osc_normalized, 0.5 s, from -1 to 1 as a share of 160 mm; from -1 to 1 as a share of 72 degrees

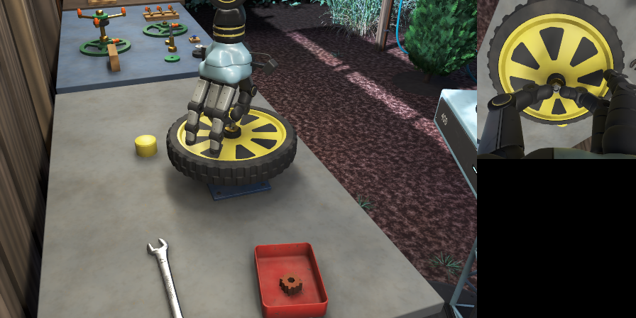R 611 -25 138, -1 1 -100, 47 88 0, 10, tips 0 -18 158, 30 94 176, 0 15 160, -30 95 176. Camera 497 767 563, 10 -83 -54, -99 -12 0

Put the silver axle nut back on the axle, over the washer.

[0.002, -0.005, -0.003, -0.006, 0.003, -0.688, 1.00, 0.000, 0.000, 0.000, 0.000, 0.000, 0.000, 0.000, 0.000, 0.000, 0.000, 0.000, 0.000]
